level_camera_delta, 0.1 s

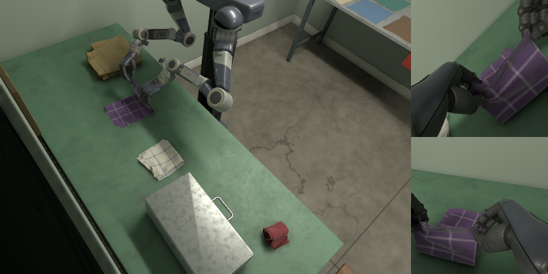R -285 1112 1164, 23 82 -52, -82 -12 -55, 0, tips 16 47 121, 22 60 125, 4 53 123, -13 52 122, -27 54 110. L -192 1137 1051, -19 98 -9, 87 20 45, 0, tips 18 -47 122, 23 -60 126, 4 -53 124, -12 -52 122, -28 -53 109. Base. Camera 2041, 8 80 59, 100 -10 0

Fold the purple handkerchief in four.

R488500490506506493500t501504499i499492497m500500500l500500500 L490500493504500495500t501480489i497519492m500504498l500500500 B500500500
